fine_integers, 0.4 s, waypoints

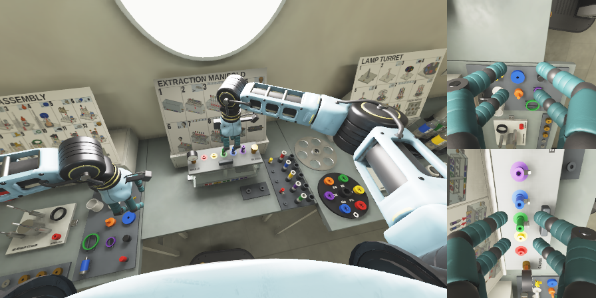R 499 -58 215, 0 1 -100, -100 -10 0, 29, tips 19 -23 131, 19 22 131, -19 22 131, -19 -22 131. L 316 244 220, 0 0 -100, -99 -12 0, 32, tips 19 24 131, 19 -24 131, -19 -24 131, -19 23 131. Base. Head -5 55. Camera 125 -4 717, 57 -5 -82, -9 -100 0
49896,-5839,21484,-23194,21027,91,2851,1869,-2289,13125,1857,2181,13143,-1857,2192,13114,-1857,-2162,13128,31617,24418,22024,23543,-20799,106,3186,1913,2394,13111,1857,-2412,13106,-1857,-2356,13078,-1857,2347,13066,0,0,0,-890,9613

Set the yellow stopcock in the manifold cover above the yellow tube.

50643,-17640,21368,-22915,20919,685,3093,1869,-2365,13134,1857,2360,13165,-1857,2392,13135,-1857,-2333,13148,31716,24348,21987,23544,-20798,85,3165,1910,2388,13114,1857,-2393,13107,-1857,-2323,13083,-1857,2374,13069,14,0,1,-918,9603
